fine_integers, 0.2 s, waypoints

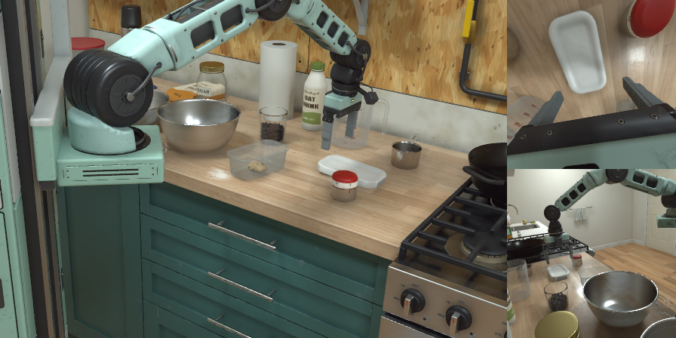R 768 245 96, -4 3 -100, -72 -69 0, 110. Camera 261 -1291 684, 17 90 -39, 98 -17 4
76840,24536,9564,-28752,12227,730,10986

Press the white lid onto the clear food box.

78830,24321,9458,-28816,11945,800,11000
